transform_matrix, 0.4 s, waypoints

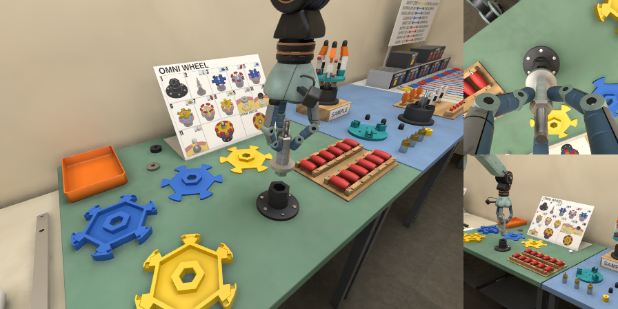R 431 7 169, 0 0 -100, 94 34 0, 19, tips 0 -17 146, 15 9 146, -15 9 146. Base. Camera 225 355 376, 62 -60 -51, -71 -71 -2
matrix: -0.343 0.939 -0.002 0.431 0.939 0.343 -0.001 0.007 0.000 -0.002 -1.000 0.169; gripper: 0.019; thumb: 0.000 -0.017 0.146; index: 0.015 0.009 0.146; middle: -0.015 0.009 0.146
base: 0.000 0.000 0.000

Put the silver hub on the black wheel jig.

matrix: -0.344 0.939 -0.002 0.432 0.939 0.344 0.001 0.008 0.002 -0.002 -1.000 0.152; gripper: 0.004; thumb: 0.000 -0.005 0.140; index: -0.001 0.001 0.138; middle: 0.001 0.000 0.137
